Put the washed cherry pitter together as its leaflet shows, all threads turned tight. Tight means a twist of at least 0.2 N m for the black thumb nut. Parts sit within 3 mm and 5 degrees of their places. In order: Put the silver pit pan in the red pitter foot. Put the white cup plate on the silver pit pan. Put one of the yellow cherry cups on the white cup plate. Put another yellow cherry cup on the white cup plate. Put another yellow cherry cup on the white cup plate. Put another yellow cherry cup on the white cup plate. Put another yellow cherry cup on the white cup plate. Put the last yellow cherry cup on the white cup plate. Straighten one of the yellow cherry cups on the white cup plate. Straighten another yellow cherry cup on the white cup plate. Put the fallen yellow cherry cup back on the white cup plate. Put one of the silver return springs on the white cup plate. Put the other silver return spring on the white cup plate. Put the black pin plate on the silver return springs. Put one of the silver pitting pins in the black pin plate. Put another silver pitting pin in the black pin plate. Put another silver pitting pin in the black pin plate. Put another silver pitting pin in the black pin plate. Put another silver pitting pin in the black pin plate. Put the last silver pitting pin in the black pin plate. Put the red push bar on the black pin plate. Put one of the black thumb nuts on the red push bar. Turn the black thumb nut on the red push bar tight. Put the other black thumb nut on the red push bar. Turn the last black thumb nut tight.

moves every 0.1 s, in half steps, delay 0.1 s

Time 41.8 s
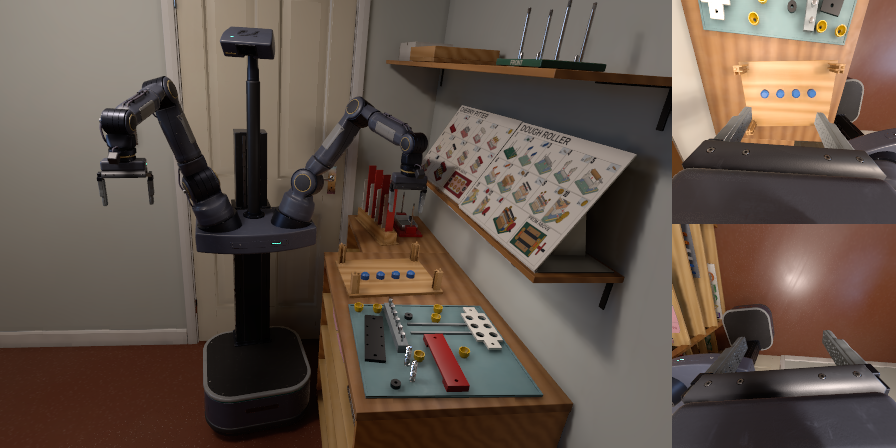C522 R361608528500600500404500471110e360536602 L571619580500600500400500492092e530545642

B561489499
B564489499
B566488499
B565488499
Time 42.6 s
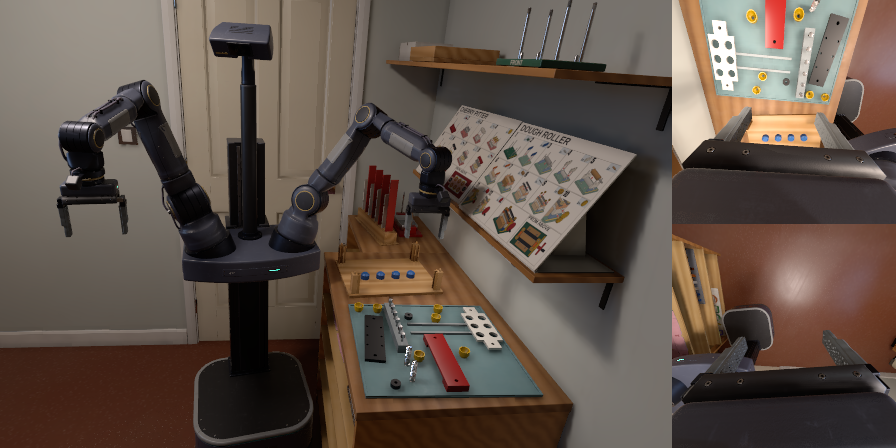C522 R366608478500600500404500471110e365536556 L577619530500600500400500492092e535545595

B526495499
B513497500
hold
hold
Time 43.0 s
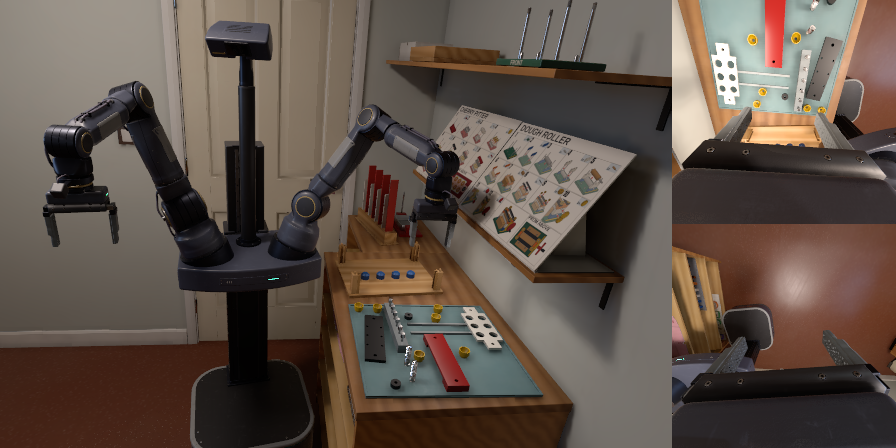C522 R367608467500600500404500471110e366536545 L577619518500600500400500492092e536545584

hold
hold
hold
hold
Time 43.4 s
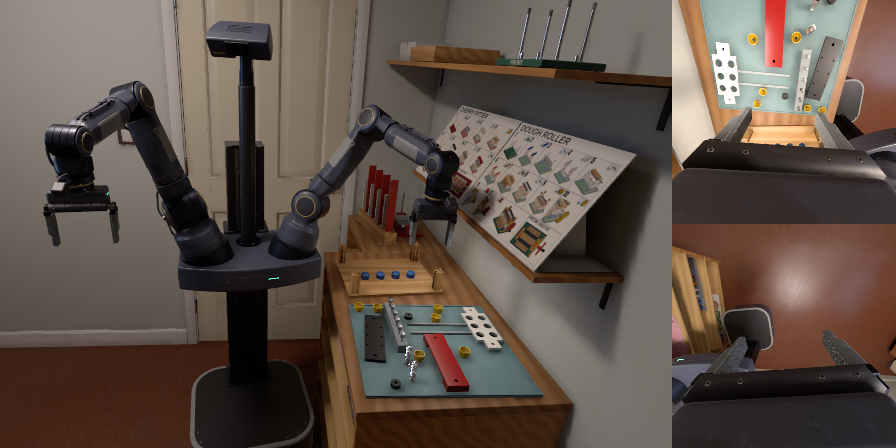C522 R367608467500600500404500471110e366536544 L578619518500600500400500492092e536545583

hold
hold
hold
hold
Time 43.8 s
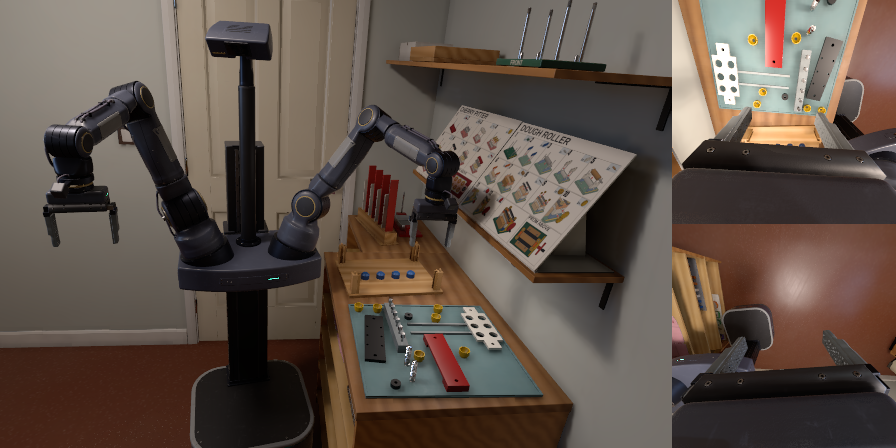C522 R367608467500600500404500471110e366536544 L578619518500600500400500492092e536545583

R499502503 L499502503
R499512503e500512500 L499510503e500512500
R499524503e500526500 L499524503e500526500
R498536501e500538500 L499536503e500538500
R498544501e501542497 L498544501e502542499
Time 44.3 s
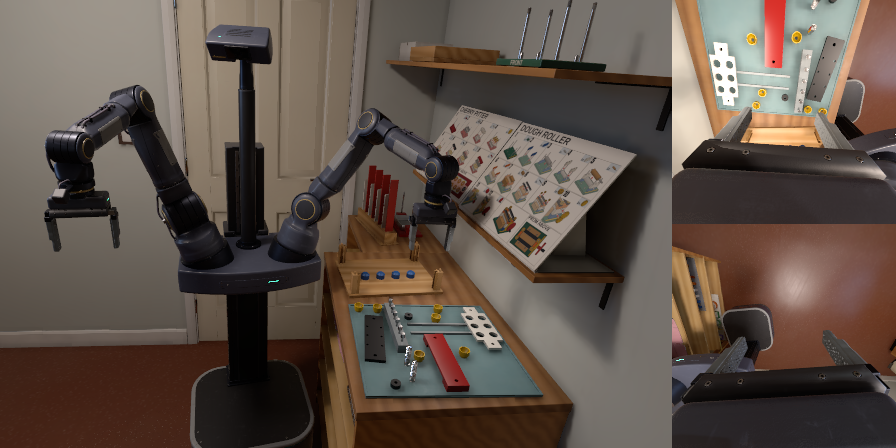C522 R367613467500600500404500471110e366541544 L578624518500600500400500492092e536550583

R499552503e501544497 L499552503e502546499
R499550503e502544499 L499550503e502546499
R499544503e500544500 L499544503e500544500
R499540503e500542500 L498540501e500542500
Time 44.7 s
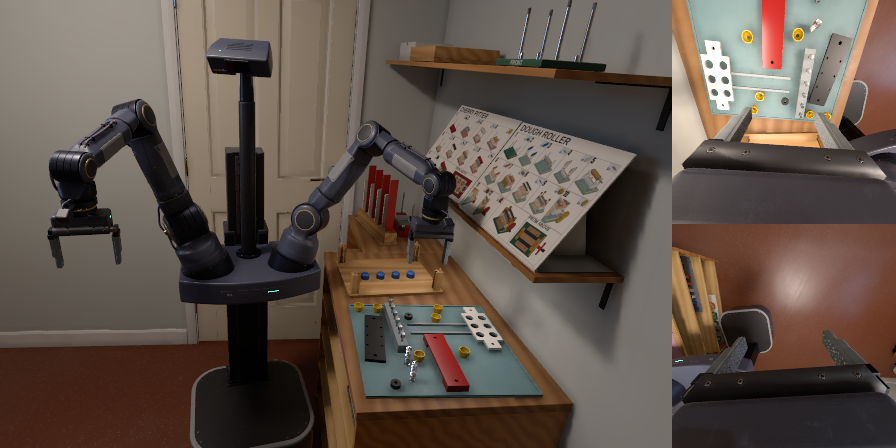C522 R367624467500600500404500471110e366550544 L577634518500600500400500492092e537559583

R499542503e500542500 L499542503e500542500
R501538502e500542500 L501538502e500542500
R499538503e500542500 L501538502e500542500
R499540503e500542500 L498538501e500542500
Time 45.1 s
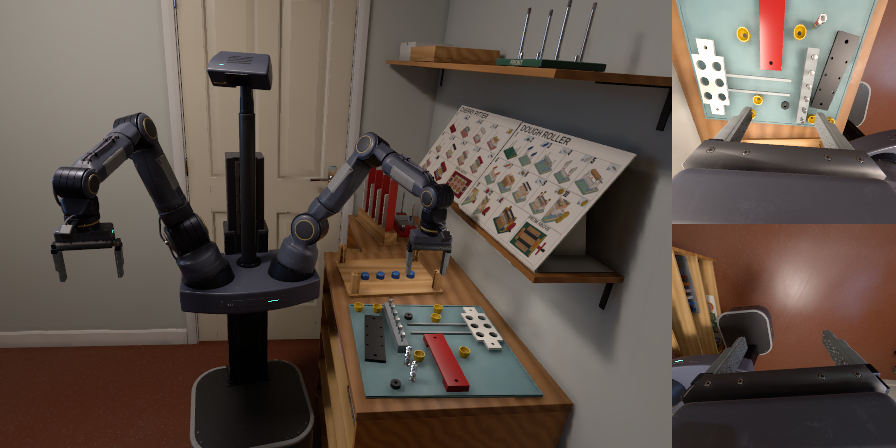C522 R367632467500600500404500471110e366559544 L578643518500600500400500492092e537568583

R499542503e500542500 L498540501e500542500
R499542503e500542500 L499542503e500542500
R499540503e500542500 L499540503e500542500
R499540503e500542500 L499540503e500542500
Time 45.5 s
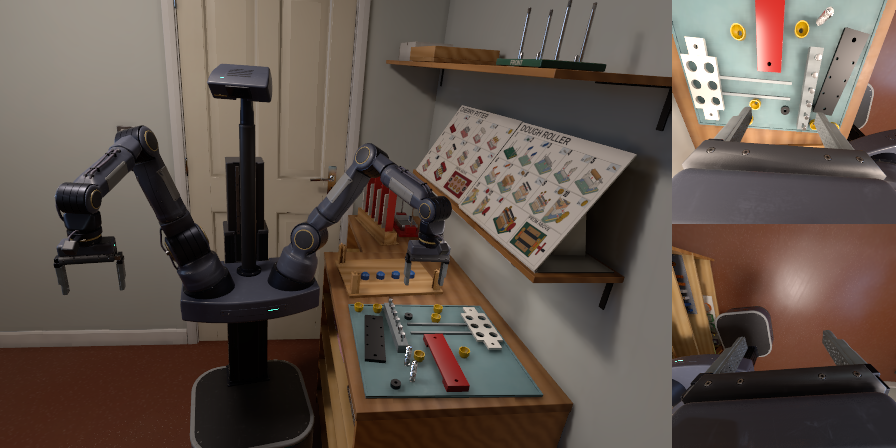C522 R367641467500600500404500471110e366568544 L577652518500600500400500492092e537577583

R498540501e501542497 L500540500e500542500
R498540501e499542498 L499538503e500542500
R501532502e500542500 L499532503e498542501
R499520503e499534503 L499520503e498532501
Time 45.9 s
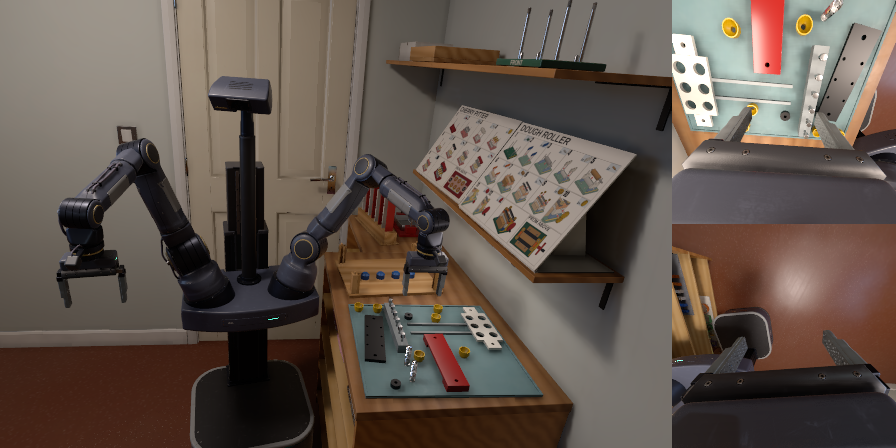C522 R367649467500600500404500471110e366575544 L577660518500600500400500492092e537584583

hold
hold
hold
hold
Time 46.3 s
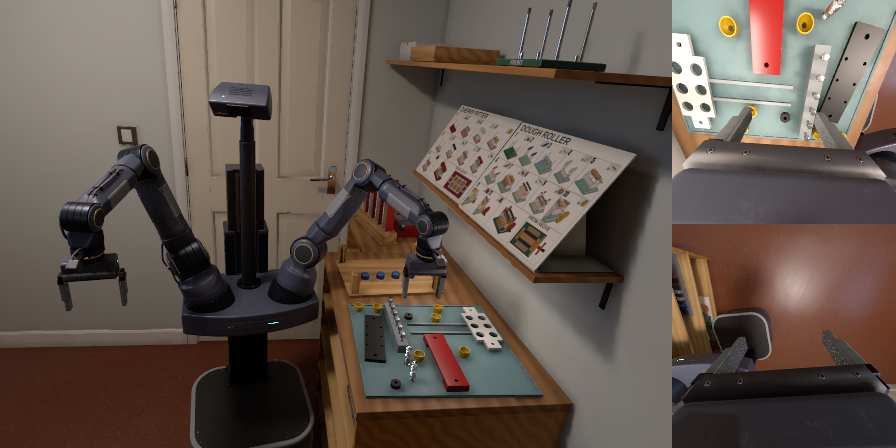C522 R367650467500600500404500471110e366579544 L577661518500600500400500492092e536588584

hold
L513512502
L533528504
L563552505
L586572505
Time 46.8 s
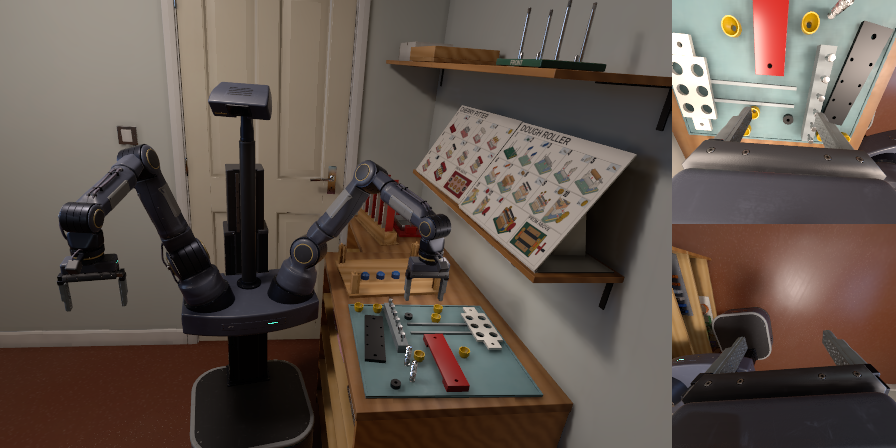C522 R367651467500600500404500471110e366579544 L582665519500600500400500492092e541592582

L605578505
L619572503
L625552501
L624532506
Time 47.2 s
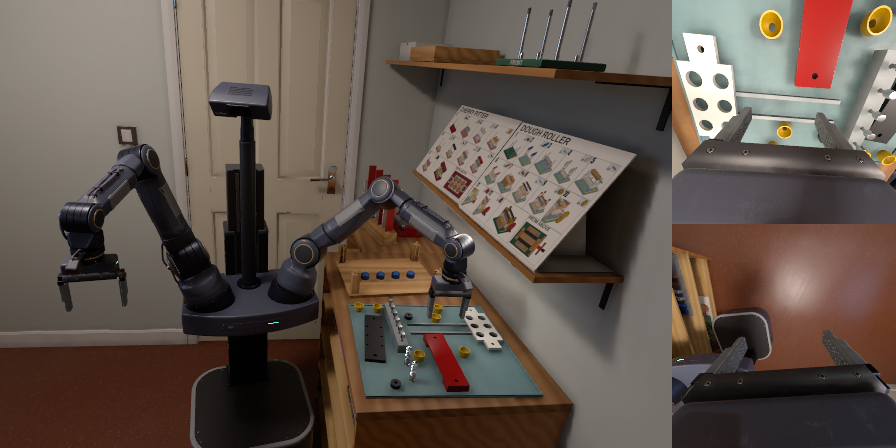C522 R367651467500600500404500471110e366579544 L602679519500600500400500492092e552602577

L610514521
L596508536499498498500
L563504532
L535506522
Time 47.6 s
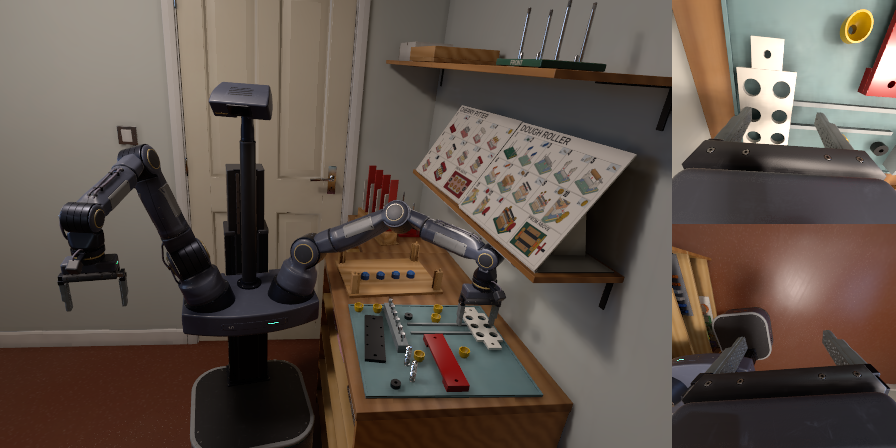C522 R367651467500600500404500471110e366579544 L625684522500600500400500492092e563619569

L511502509
hold
hold
hold
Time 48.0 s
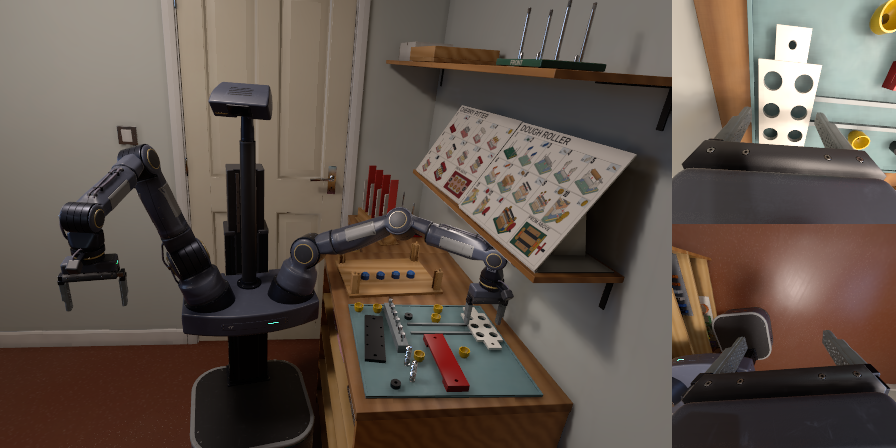C522 R367651467500600500404500471110e366579544 L630686525500600500400500492092e565622568

hold
hold
L498496501
hold
hold
L498498501
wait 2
L497506499
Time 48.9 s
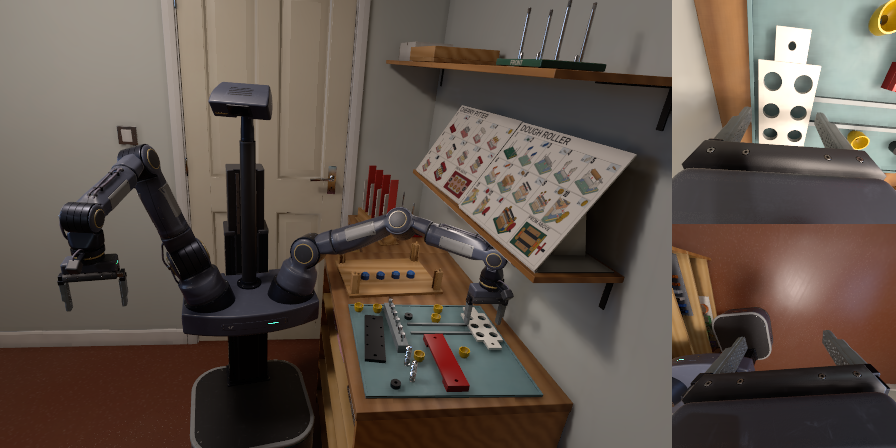C522 R367651467500600500404500471110e366579544 L630685525500600500400500492092e565622568

L497512499
L497516499
L498516501500500500479e506512504
L496510501
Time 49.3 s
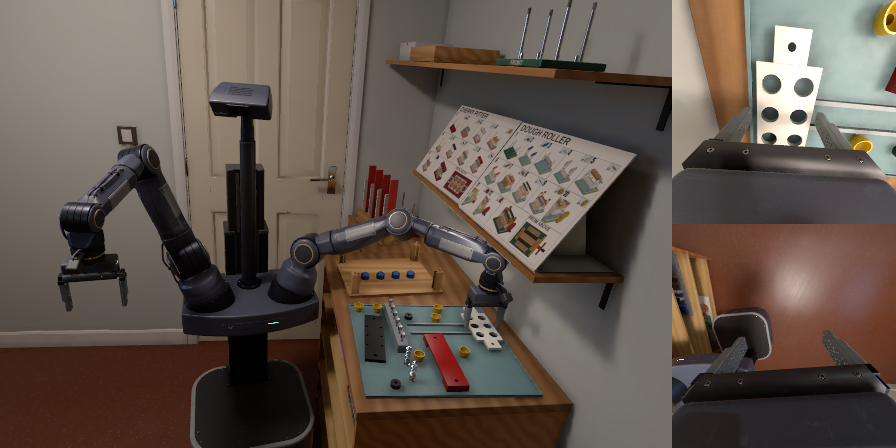C522 R367651467500600500404500471110e366579544 L630688524500600500400500492092e565623568

L499504503
L498498501
hold
hold
hold
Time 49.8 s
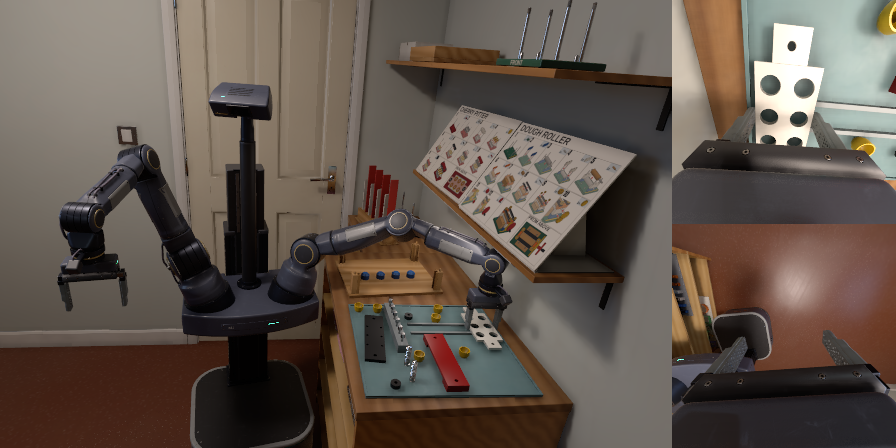C522 R367651467500600500404500471110e366579544 L630689524500600500400500492079e565624569

hold
L498482501
L494464500
L478460497
L454470494
L420482488
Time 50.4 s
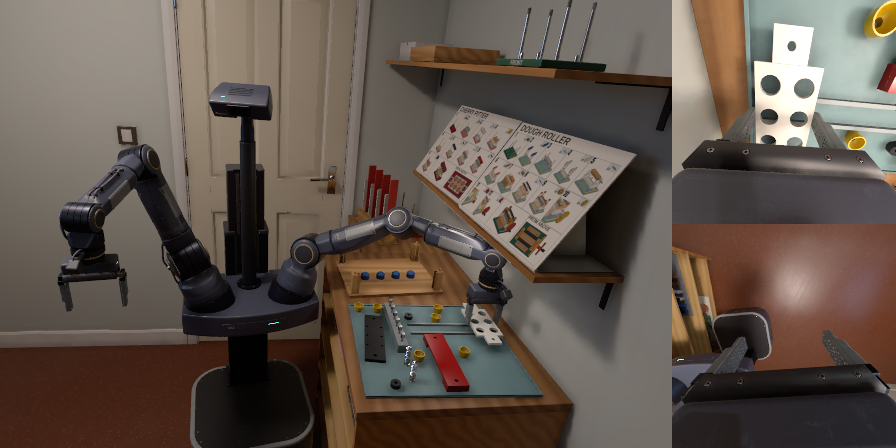C522 R367651467500600500404500471110e366579544 L628684524500600500400500492079e564621569

L390488486
L381490497
L392486519
L413478550
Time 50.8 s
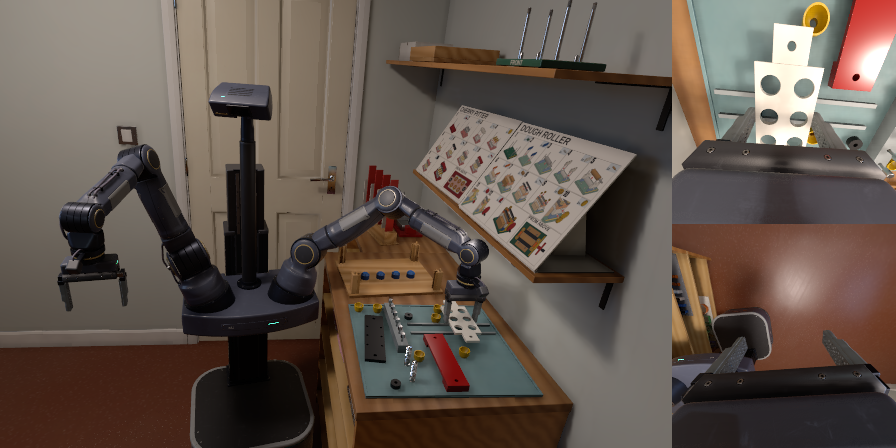C522 R367651467500600500404500471110e366579544 L606682522501600500400501492079e552601579

L430468580
L443460607501498502500
L453456625
L459454631
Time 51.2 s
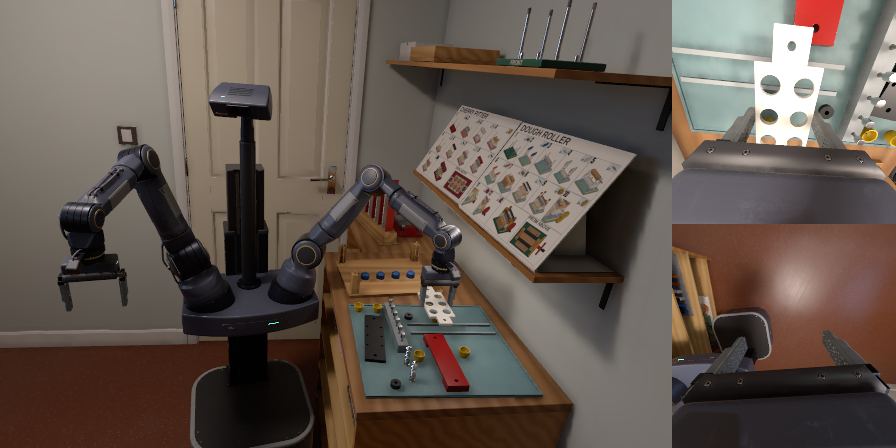C522 R367651467500600500404500471110e366579544 L592675540500600500400500491079e534587590

L461454631
L462454635
L463456636500498500500
L465456636
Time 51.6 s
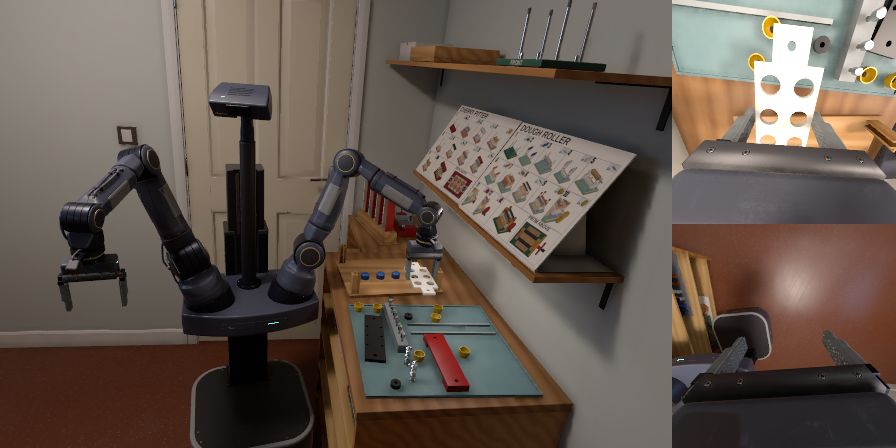C522 R367651467500600500404500471110e366579544 L584666568500600500400500490079e512578590

L468458633e445484474
L471458636e464490474
L474460637e480496479
L473460635e496500489
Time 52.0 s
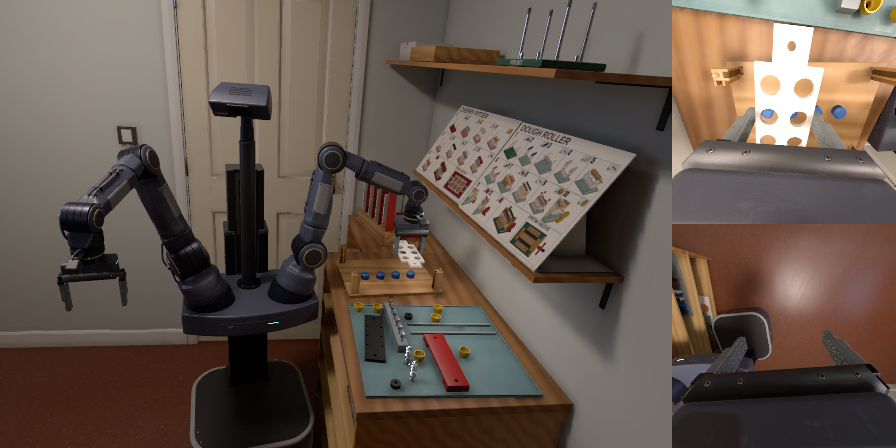C522 R367651467500600500404500471110e366579544 L577657596500600500401500490079e503575585

L474462633e511502494
L475462630
L477466621
L480474593
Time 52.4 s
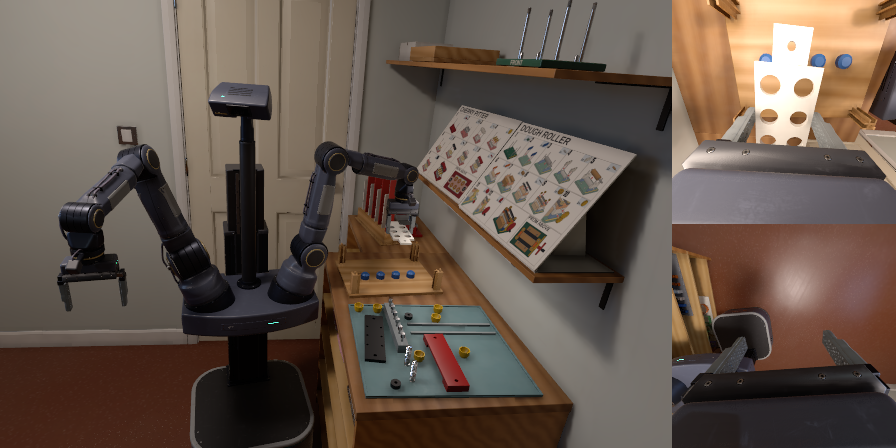C522 R367651467500600500404500471110e366579544 L573650620500600499401500490079e505576585

L488482559
L495490529
hold
hold
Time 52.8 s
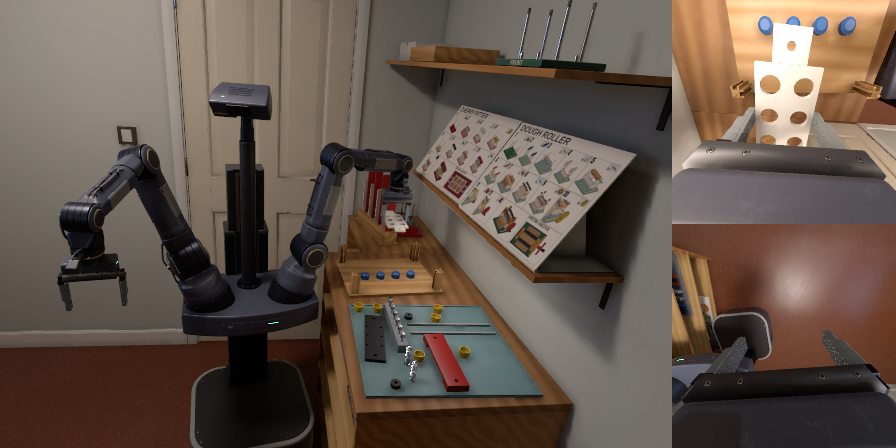C522 R367651467500600500404500471110e366579544 L570646634500600500401500490079e509576586

hold
hold
L500500500500498500500
L500502500
hold
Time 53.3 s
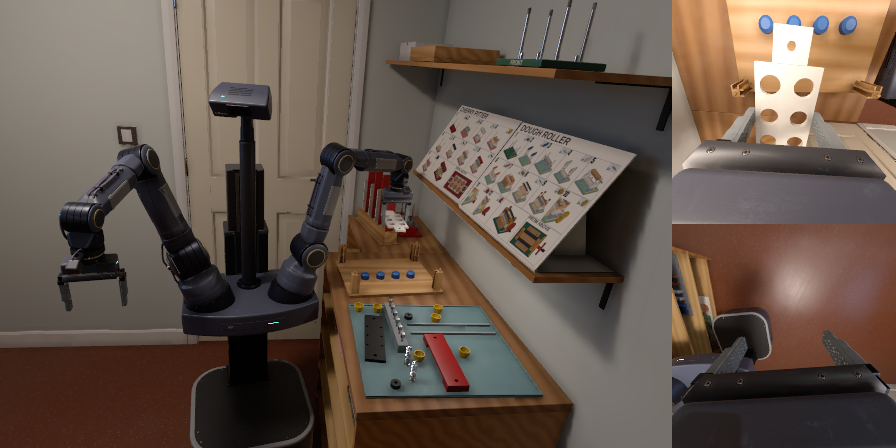C522 R367651467500600500404500471110e366579544 L570647634500600500401500489079e509576586

hold
hold
R500496500 L501496502
R500488500e500488500 L501488502e502488499
R500476500e500474500 L500476500e502474499
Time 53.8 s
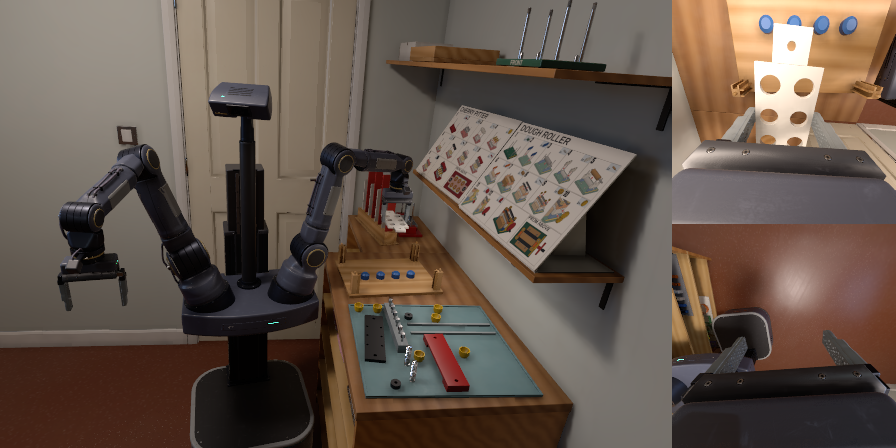C522 R367650467500600500404500471110e366579544 L570646634500600500401500489079e509577586

R498464501e500460500 L498462501e500462500
R499456503e500458500 L498454501e500458500
R501444502e499456503 L500444500e499456498
R500446500e499458503 L500446500e500458500
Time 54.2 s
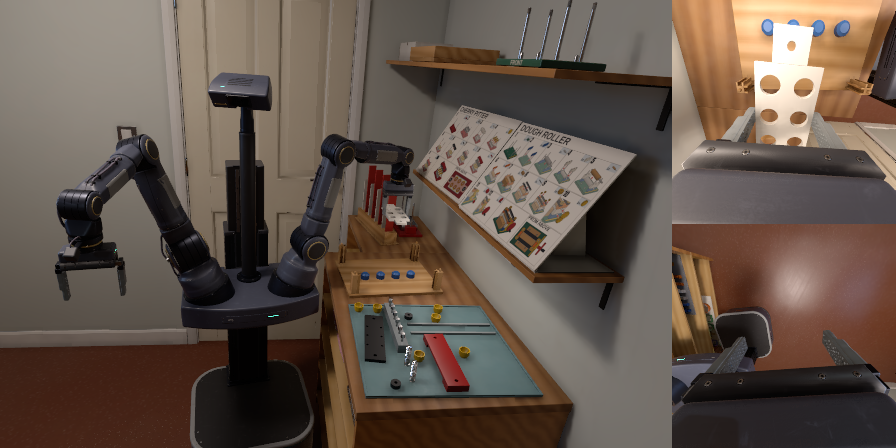C522 R367640467500600500404500471110e366570545 L570636634500600500401500489079e510567586

R498456501e500458500 L498456501e500458500
R498458501e500458500 L498458501e500458500
R500460500e500458500 L498460501e500458500
R498460501e500458500 L500458500e501458502
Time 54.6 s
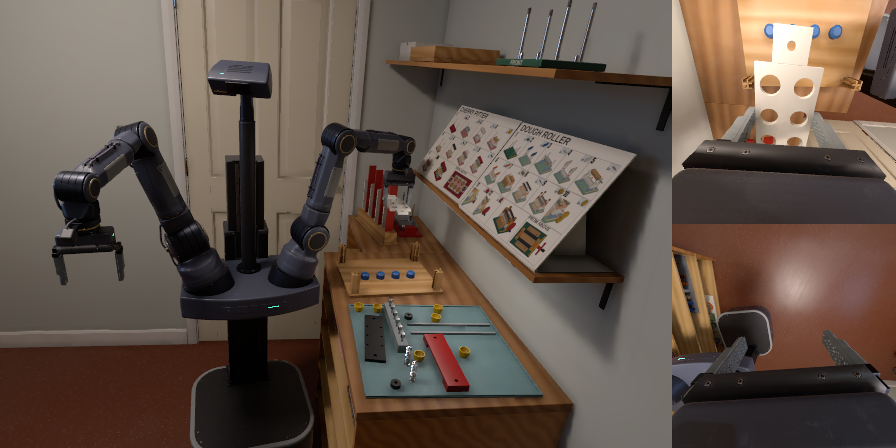C522 R367632467500600500404500471110e366563545 L570628634500600500401500489079e509560586

R500458500e500458500 L500456500e501458502
R500456500e500458500 L501456502e500458500
R498458501e500458500 L499458503e500458500
R498460501e500458500 L498460501e500458500
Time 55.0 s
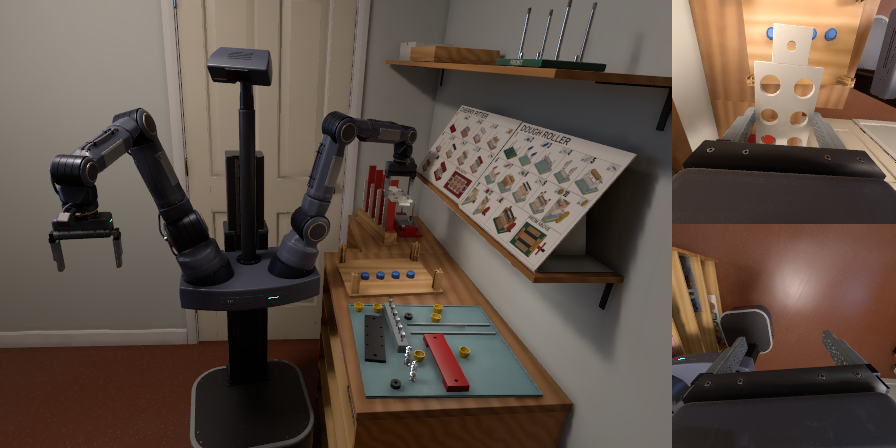C522 R367623467500600500404500471110e366554545 L570619634500600500401500489079e509552586

R500460500e500456500 L498458501e500458500
R501460502e500458500 L500458500e500458500
R501456502e500456500 L500456500e500458500
R498458501e500456500 L498458501e500458500
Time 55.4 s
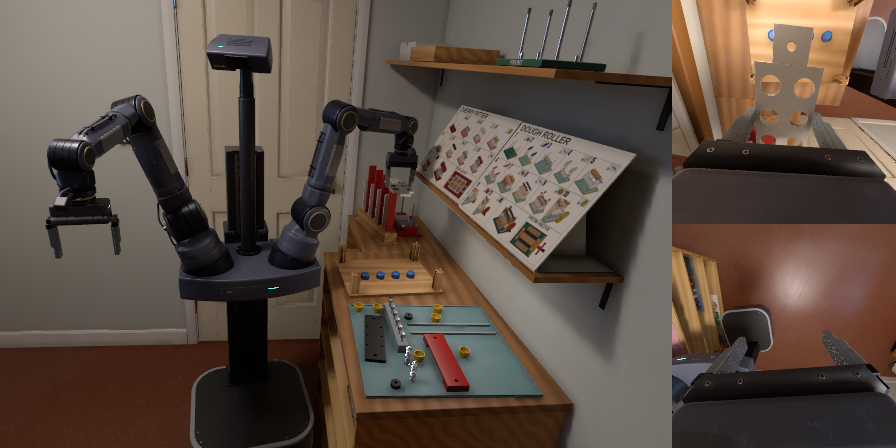C522 R367613467500600500404500471110e366543545 L570609634500600500401500489079e509540586

R498468501e501458497 L498468501e503458501
R498480501e501468497 L500480500e503468501
L501492502
hold
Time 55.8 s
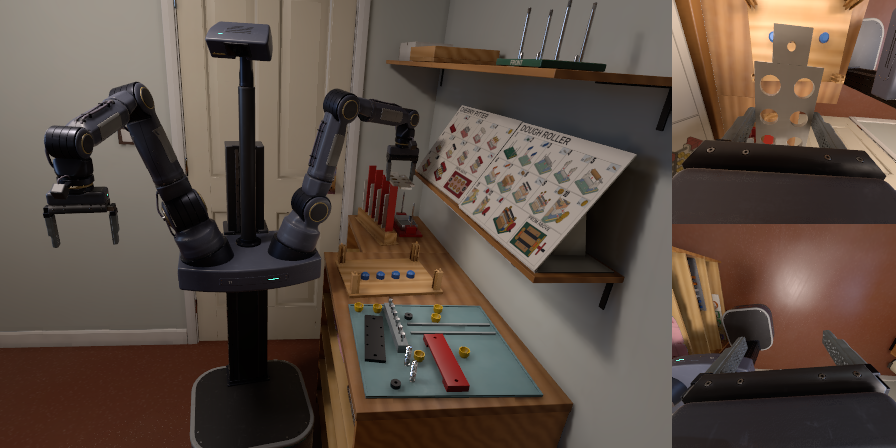C522 R367608467500600500404500471110e366536544 L570605634500600500401500489079e510534586

hold
hold
hold
B499500500
B493501500
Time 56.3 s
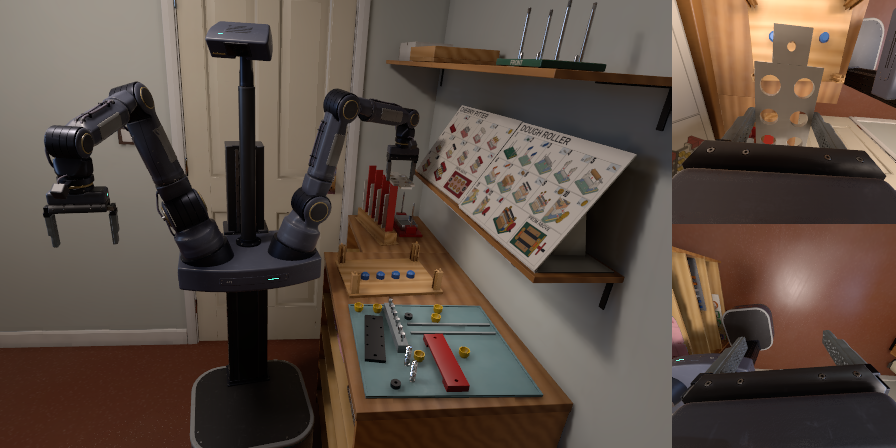C522 R367608467500600500404500471110e366537544 L570605634500600500401500489079e510534586

B483503500
B471505500
B460506500
B450508501
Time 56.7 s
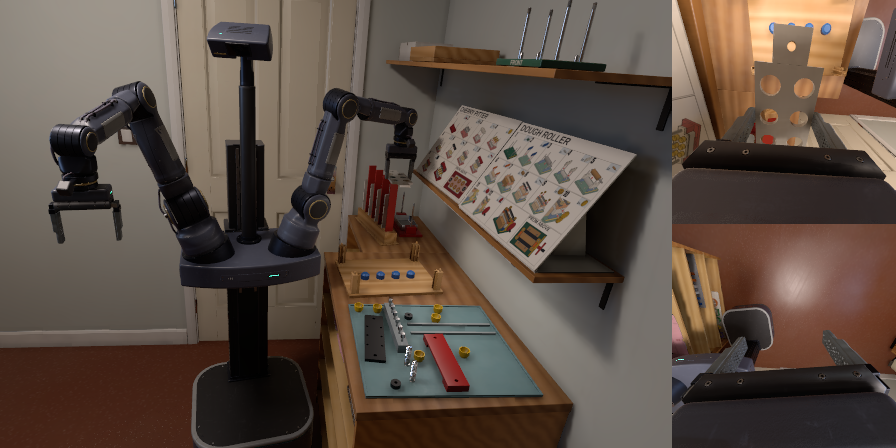C522 R366609475500600500404500471110e365537551 L569605642500600500401500489079e509534593

B444509501
B439510501
B436510500
B433511500
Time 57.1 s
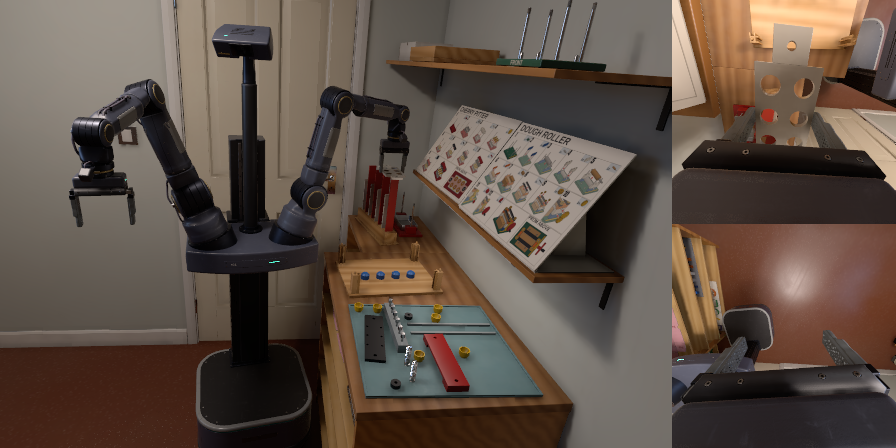C522 R363608503500600500404500471110e361537580 L565605671500600500401500488079e505534623

B431511500
R499498504 B434510501
B438509501
B446509501
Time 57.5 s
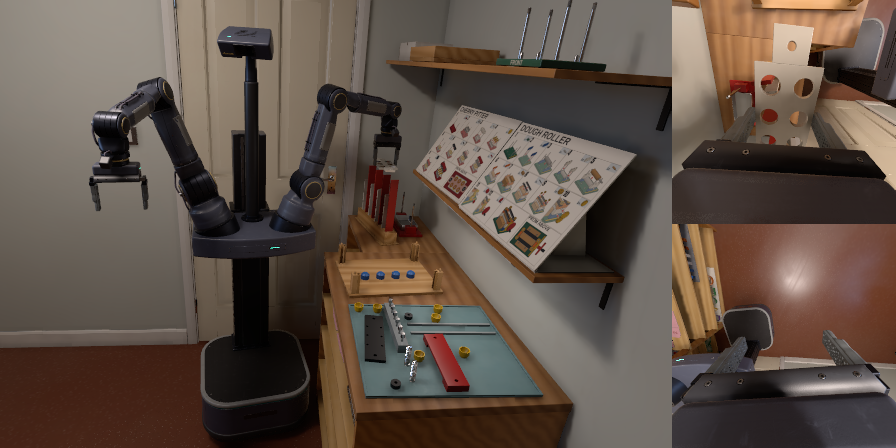C522 R359608529500600500404500471110e358537602 L562605696500600500401500488079e502534645

B452508500
B462506500
B473504500
B483503501
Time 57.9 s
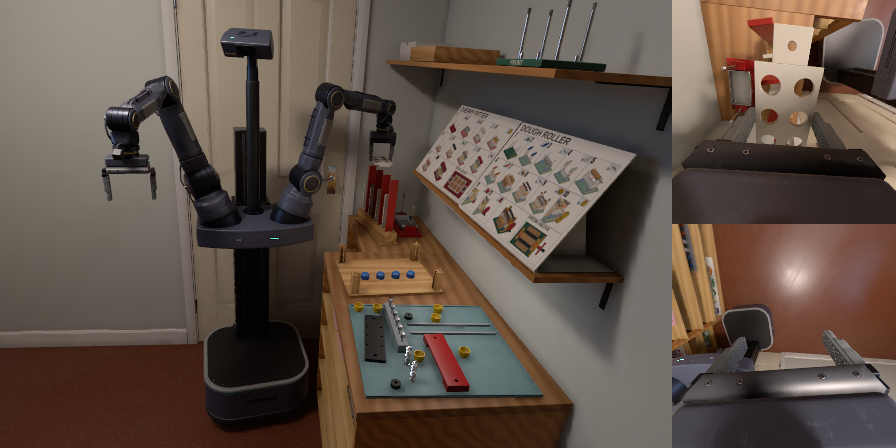C522 R357608547500600499404500471110e356537622 L559605715500600500401500488079e499534665

hold
L500498494
hold
hold
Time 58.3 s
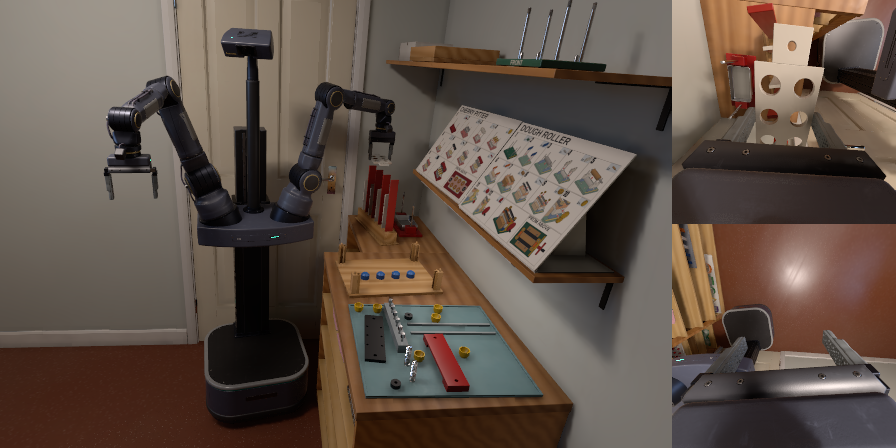C522 R357609549500600500404500471110e355537626 L559605717500600500401500488079e499534669

hold
hold
hold
L517504507
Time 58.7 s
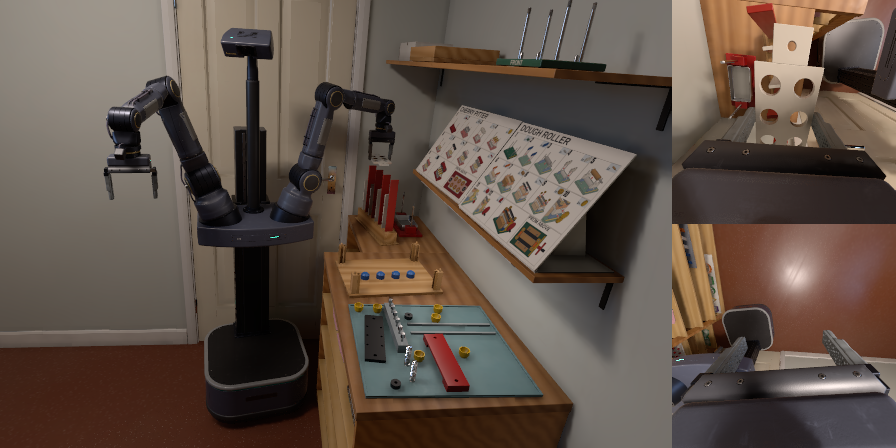C522 R357608549500600500404500471110e355537626 L559605718500600500401500488079e499534669

L539510515
L572520527
L600526536
L618538539
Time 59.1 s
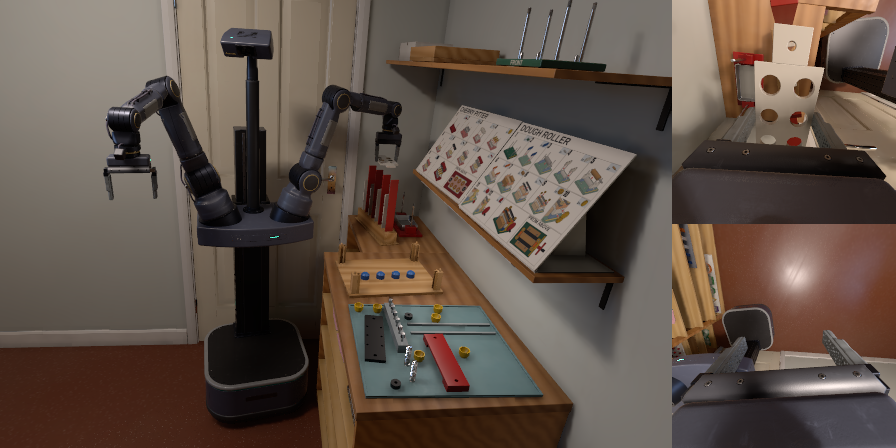C522 R357608549500600500404500471110e355537626 L573608723500600500401500488079e511539677

L619548536
L609558536
L595566538
L565570531
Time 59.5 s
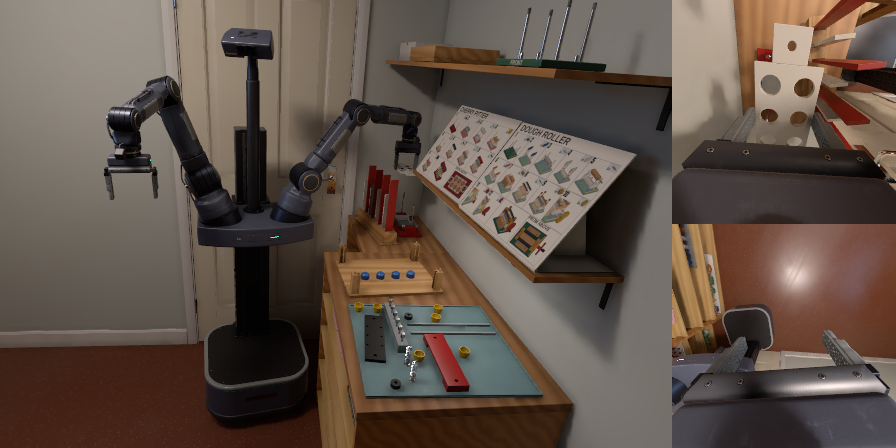C522 R357608549500600500404500471110e355537626 L596620730499600500401499488079e531554688

L539570521
L516570511
L504572505
L496572501
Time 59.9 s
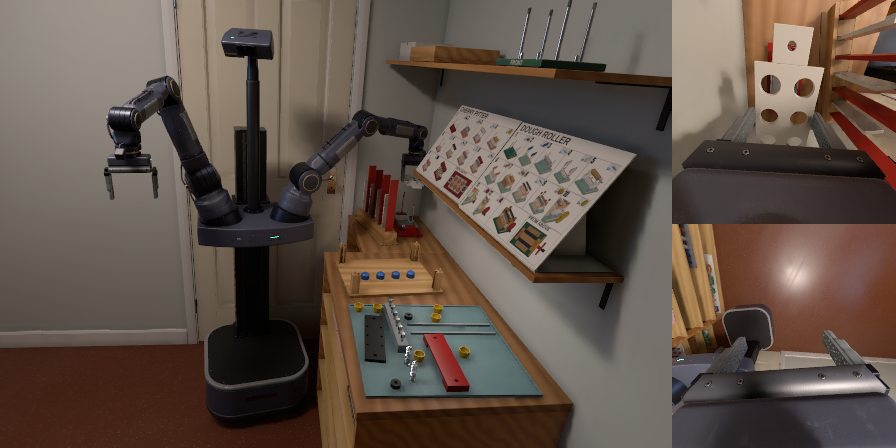C522 R357608549500600500404500471110e355537626 L601636733500600500401500488079e537561691

L496568499
L497560499
L498544501
L498524501
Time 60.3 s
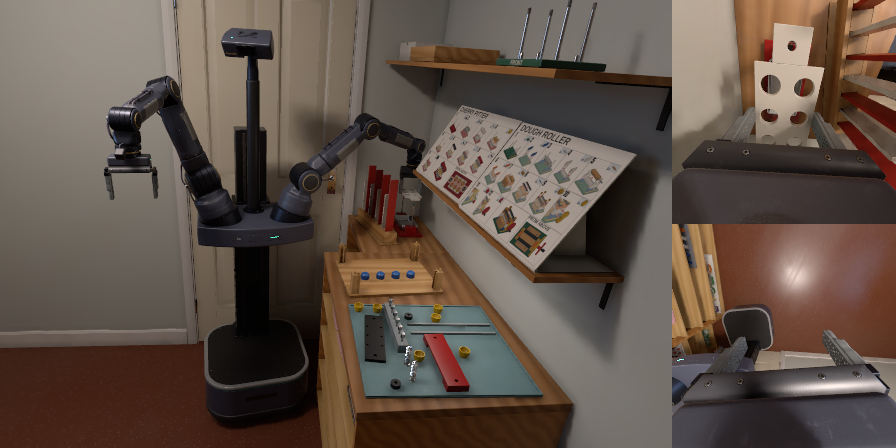C522 R357608549500600500404500471110e355537626 L601649733500600500401500488079e540564692

hold
hold
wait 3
L496496501
hold
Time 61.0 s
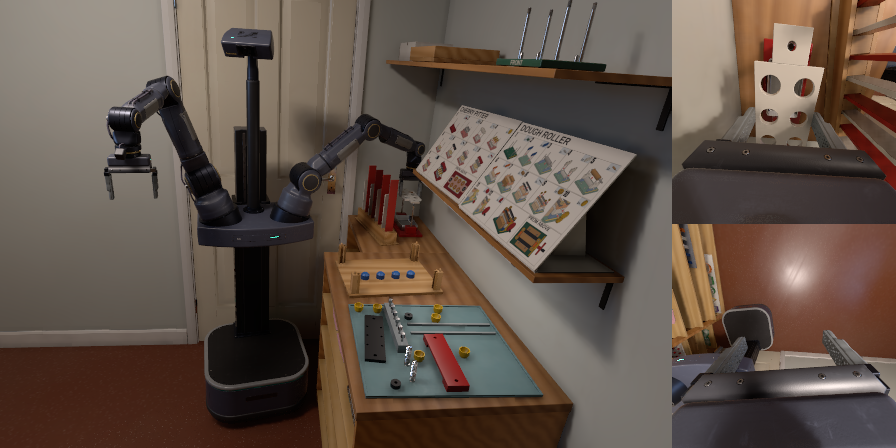C522 R357608549500600500404500471110e355537626 L601650733500600500401500488079e540565692

hold
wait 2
L499502498
L499508498
L497516499
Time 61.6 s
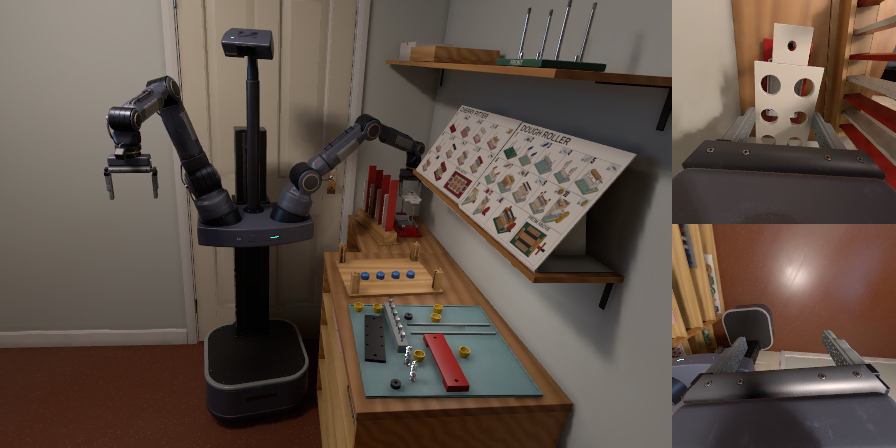C522 R357608549500600500404500471110e355537626 L601651733500600500401500488079e540565692

L498522501
L498524501
L498516501
hold
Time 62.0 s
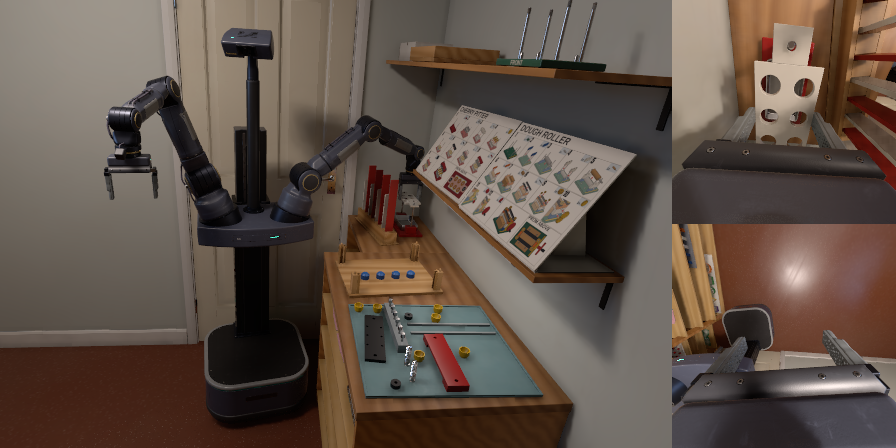C522 R357608549500600500404500471110e355537626 L601655733500600500401500488079e541566693

hold
hold
L500502500
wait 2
L501502502
L499502503
L497502503
L496502501
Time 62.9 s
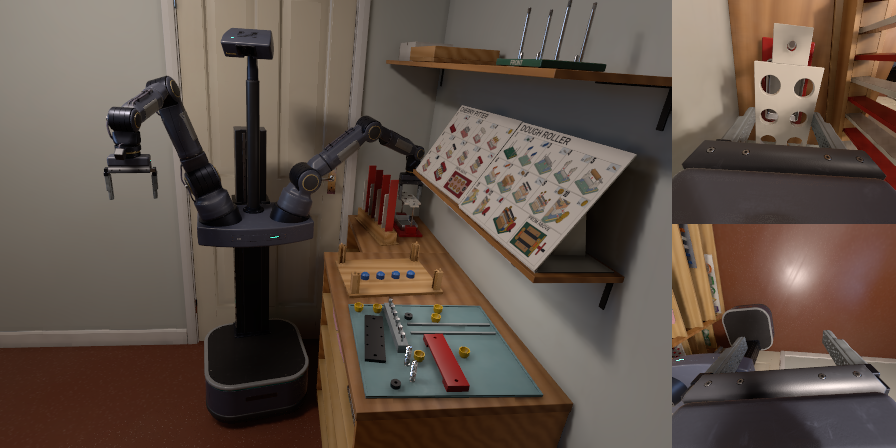C522 R357608549500600500404500471110e355537626 L601655733500600500401500488079e541566693

L496502499
L495502497
L497502497
L497502499
L498502501
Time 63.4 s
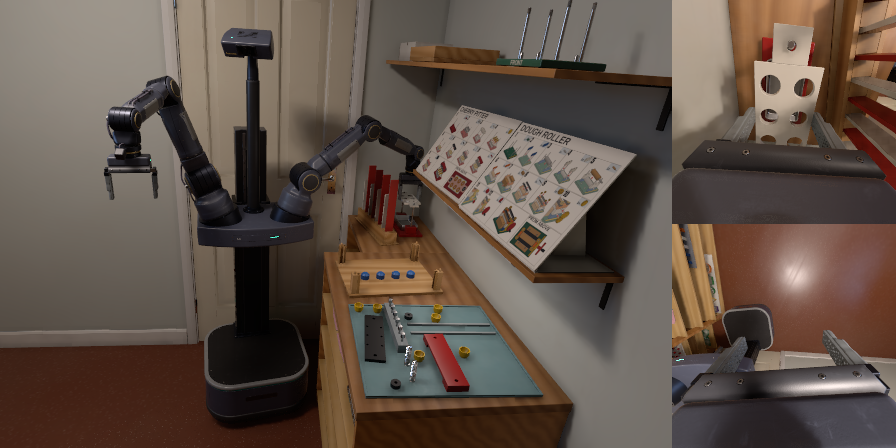C522 R357608549500600500404500471110e355537626 L601655733500600500401500488079e541566693

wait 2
L500506500501498502500
L503508501
hold
L499500503
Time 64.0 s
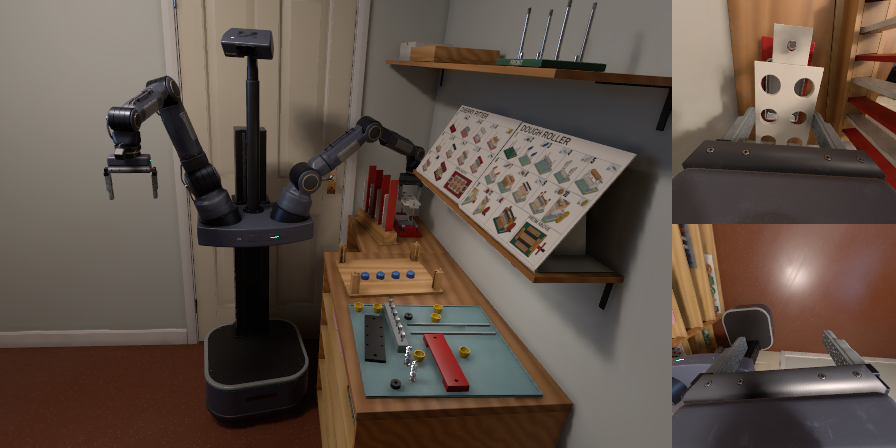C522 R357608549500600500404500471110e355537626 L601656733499600501401499488079e542567693

L497498503
L494496502
L496496499
hold
